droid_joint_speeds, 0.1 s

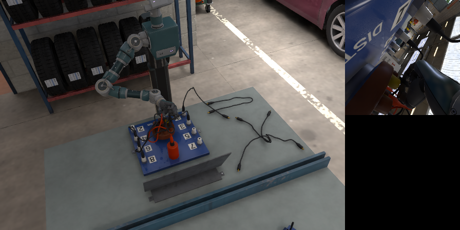R joints 38 54 -71 119 -44 -50 9, 578 -140 103, 92 -40 1, 40 92 -1, 3, tips 17 36 106, 18 62 108, 6 46 62, -10 43 55, -22 42 51. Torso joints 720. Base. Camera 1777 -446 1283, -71 19 -68, 34 94 -9

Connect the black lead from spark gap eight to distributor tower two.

[-0.08, 0.00, 0.00, -0.05, -0.13, 0.02, 0.10, 1.00, 0.000, 0.000, 0.000, 0.000, 0.000, 0.000, 0.000, 0.000, 0.000, 0.000, 0.000, 0.000, 0.000, 0.000, 0.000, -0.002, 0.000, 0.000, 0.00]
